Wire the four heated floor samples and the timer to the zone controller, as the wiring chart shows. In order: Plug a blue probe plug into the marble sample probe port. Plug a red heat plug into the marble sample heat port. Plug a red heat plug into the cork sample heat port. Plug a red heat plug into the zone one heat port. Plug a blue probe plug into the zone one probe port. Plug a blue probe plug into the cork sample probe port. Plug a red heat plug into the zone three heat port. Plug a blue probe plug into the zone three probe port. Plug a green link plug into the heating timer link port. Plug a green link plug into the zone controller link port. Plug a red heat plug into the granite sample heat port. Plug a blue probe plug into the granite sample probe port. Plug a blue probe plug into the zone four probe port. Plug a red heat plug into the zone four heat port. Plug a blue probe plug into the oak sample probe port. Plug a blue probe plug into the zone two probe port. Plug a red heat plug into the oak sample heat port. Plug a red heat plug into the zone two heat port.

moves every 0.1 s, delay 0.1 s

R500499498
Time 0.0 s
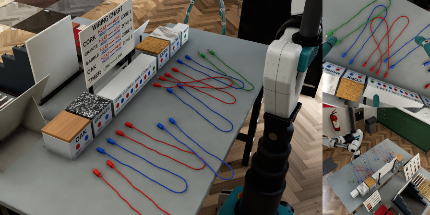C538 R549664590500600500443500418175t500404700i583548700m417548700e634583615

B496500502
B486500508
B473499516
B461498523
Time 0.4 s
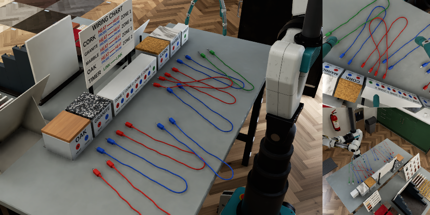C538 R551664586500600499445500416175t500404700i583548700m417548700e636583612

B451498528
B444497533
B440497535
B439497536
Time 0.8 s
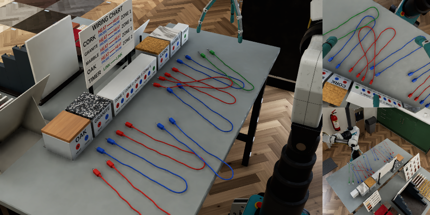C538 R563664568500600500453500411175t500404700i583548700m417548700e645583603

B441497534
B447497531
B455498526
B466499519
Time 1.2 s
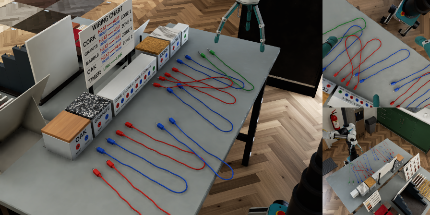C538 R575664553500600500461500408175t500404700i583548700m417548700e652583596

B479499512
hold
hold
hold
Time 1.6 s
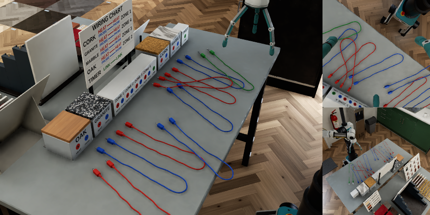C538 R580664548500600500464500407175t500404700i583548700m417548700e657583592

hold
hold
hold
hold
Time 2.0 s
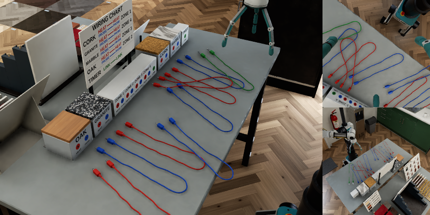C538 R580664548500600500464500407175t500404700i583548700m417548700e657583592

Rt500502499i498499499m502499499
Rt500511502i488493503m512493503
Rt500523506i480488506m520488506
Rt500523505i480488505m520489505
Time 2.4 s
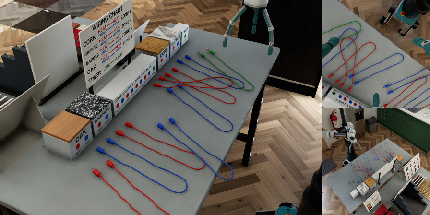C538 R580664548500600500464500407155t500415702i573542702m427542702e657583592

Rt500523504i480488504m520488504
Rt500523502i480489502m520488502
Rt500523501i480489501m520488501
Rt500523500i480489500m520489500
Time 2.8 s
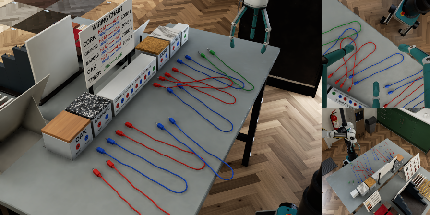C538 R580664548500600500464500407102t500443706i550529706m450528706e657583592

Rt500523499i481489499m519489499
Rt500523497i484491498m516491498
Rt500523496i489494497m511494497
Rt500522495i492496497m507496497
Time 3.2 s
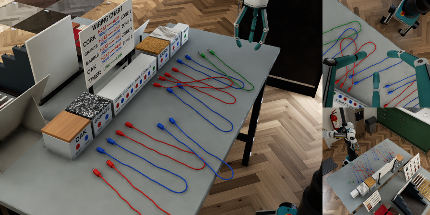C538 R580664548500600500464500407046t500473704i527516705m473515705e657583592

Rt500522494i494496497m506497497
Rt500521492i494496496m506497496
Rt500521491
R501498498t500520490
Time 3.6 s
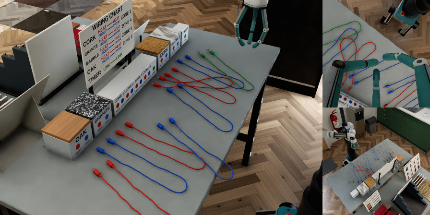C538 R580664548500600500464500407018t500505694i518510700m482510700e657583592

R501498497t500519489
Rt500518488
Rt500518487
Rt500513489
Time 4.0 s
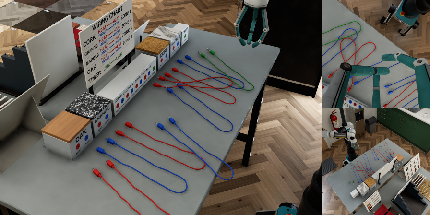C538 R580664548500600500464500407032t500527681i517510699m483510699e657583592

Rt500507494
hold
R501499498
R501498497499500500500
R501498496496500501500e508505505
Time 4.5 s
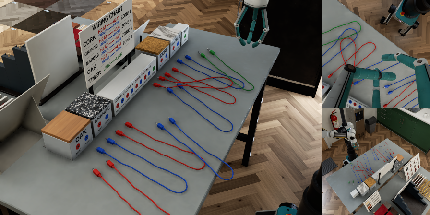C538 R580664548500600500464500407039t500537673i517510699m483510699e657583592

R501498495493499502500e513506507
R501497494489499504500e518509509
R500495492485499505500e523511511
R497493490482499508500e527514513
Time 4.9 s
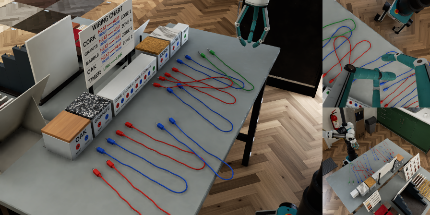C538 R580663546497599490465490407039t500537673i517510699m483510699e660584593

R495489490479499510500e531518514
R492485490476500513500e534522516
R488480491473501516500e537527517
R483475494472503520500e539532517
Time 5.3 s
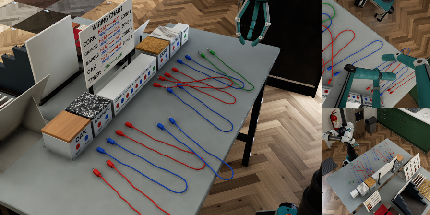C538 R576658540483590461470457415039t500537673i517510699m483510699e673591598

R479469499470505523500e540538518
R475464507469507526500e539544518
R471460517469510528500e537549518
R468461528469514529500e534556517
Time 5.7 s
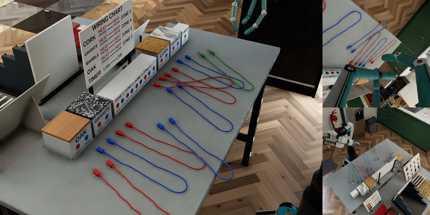C538 R566644540456562435482423439039t500537673i517510699m483510699e686604604

R465465540470519528500e530562516
R464474551471522526500e525567515
R463487560472525522500e518572514
R462506564474527517500e510576512
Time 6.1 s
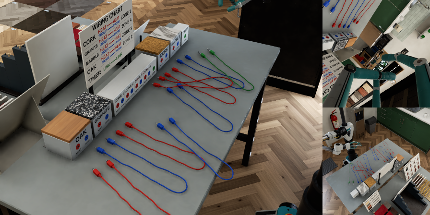C538 R551631558427519435500404473039t500537673i517510699m483510699e695624609

R460529561476528510500e502578509
R458553550478526502500e493578507
R454576533481523493500e481574505
R451596515484519485500e471571502
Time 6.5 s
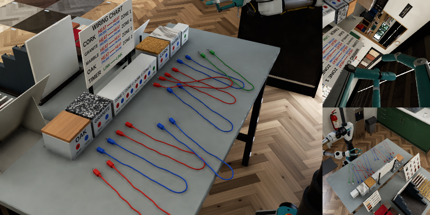C538 R537646579409499459501400500039t500537673i517510699m483510699e693650612

R452605501488516477500e461562500
R457603497492514472500e460549499
R467592502495514469500e462535498
R475575516497516469500e464523498
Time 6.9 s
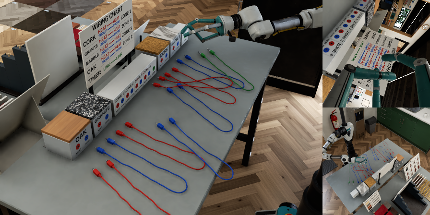C538 R520683582406522474474405515039t500537673i517510699m483510699e679670612

R483559531498518470500
R490546542499520471500
R497535549500522473500
R503526552500524475500
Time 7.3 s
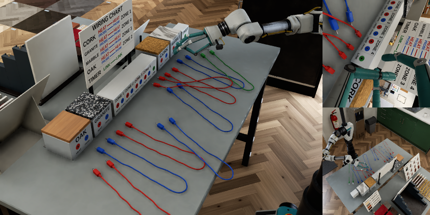C538 R516702594414549491450417524039t500537673i517510699m483510699e671673611

R508519551500525477500
R512513547500524478500
R516509542500523480500
R518505537500522482500
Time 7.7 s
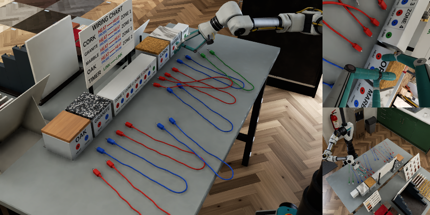C538 R521712615433573515438435543039t500537673i517510699m483510699e659674611

R520501532500521483500
R520498527500519485500
R520496522500517486500
R519495518500515488500
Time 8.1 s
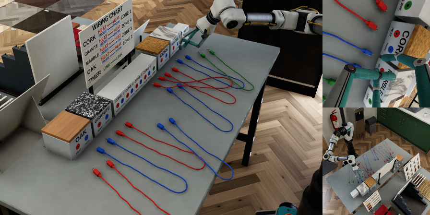C538 R529713627453584527439447558039t500537673i517510699m483510699e652672610

R517494514501513490500
R515494510501511491500
R513494508501509493500
R510495505500507495500
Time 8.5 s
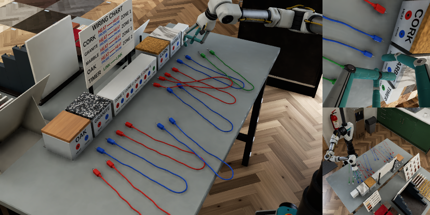C538 R535712632467588533442453566039t500537673i517510699m483510699e648671610

R507496503500505497500
hold
R502498499501501499500
hold
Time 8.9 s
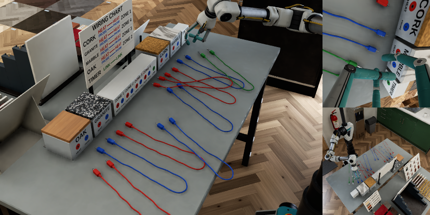C538 R537711633471589535444455569039t500537673i517510699m483510699e647671610

R500498499
hold
hold
R501504498
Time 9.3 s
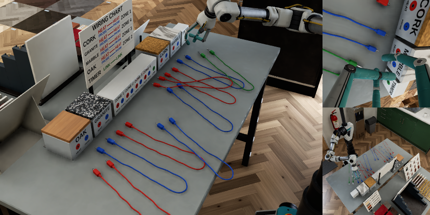C538 R537711633471589535443454569039t500537673i517510699m483510699e647671610

R501513498
R501526498500499500500
R500537499
R500540499500499500500
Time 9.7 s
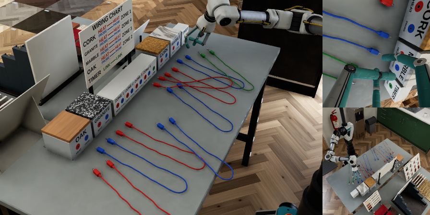C538 R537719633471589535443455568039t500537673i517510699m483510699e648673609

R500536499
R501528499
R501521499e504505499
R501515498
